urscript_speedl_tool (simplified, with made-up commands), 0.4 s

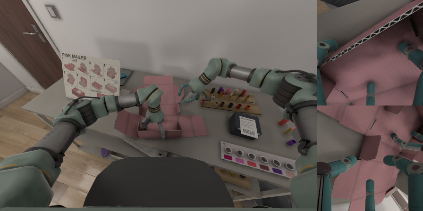R 143 501 488, -52 85 -2, -85 -52 -3, 56, tips 0 -36 147, 31 18 147, -31 18 146. L -11 594 354, 6 99 -9, -100 7 1, 117, tips 0 65 147, 64 -35 145, -55 -30 147. Base. Head 0 49. Camera 615, 0 75 66, 100 0 0

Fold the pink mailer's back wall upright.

right: speedl(in_tool([-0.017, -0.037, 0.025, -0.48, -0.05, -0.21]), a=5)
right: rq_move(125)
right: set_thumb([0.000, -0.018, 0.000])
right: set_index([0.016, 0.009, 0.000])
right: set_middle([-0.014, 0.009, 0.000])
left: speedl(in_tool([0.000, 0.000, 0.000, 0.00, 0.00, 0.00]), a=5)
left: rq_move(40)
left: set_thumb([0.000, 0.000, 0.000])
left: set_index([0.000, 0.000, 0.000])
left: set_middle([0.000, 0.000, 0.000])
set_base([0.000, 0.000, 0.000])
set_head([0.00, 0.00])
